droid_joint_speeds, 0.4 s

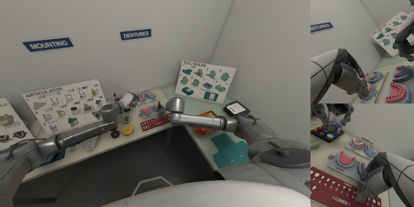R joints 30 48 -59 122 16 -70 73, 559 -149 915, 0 14 -99, 100 10 2, 1, tips 18 38 123, 19 63 124, 7 47 80, -11 43 71. L joints 41 42 -70 103 -18 -28 78, 644 3 981, 43 -37 -82, -62 54 -57, 0, tips 18 -39 122, 19 -63 124, 7 -47 80, -11 -43 71. Torso joints 830. Base. Head -12 48. Camera 133 -17 1526, 65 -14 -75, -21 -98 0

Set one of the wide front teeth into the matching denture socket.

[-0.05, -0.04, -0.02, -0.09, -0.07, 0.08, -0.01, 0.99, 0.000, 0.000, 0.000, 0.000, 0.000, 0.000, 0.000, 0.000, 0.000, 0.000, 0.000, 0.000, -0.01, -0.01, 0.01, -0.01, 0.00, 0.01, -0.01, 1.00, 0.000, 0.000, 0.000, 0.000, 0.000, 0.000, 0.000, 0.000, 0.000, 0.000, 0.000, 0.000, 0.001, 0.000, 0.000, 0.000, 0.00, 0.00]
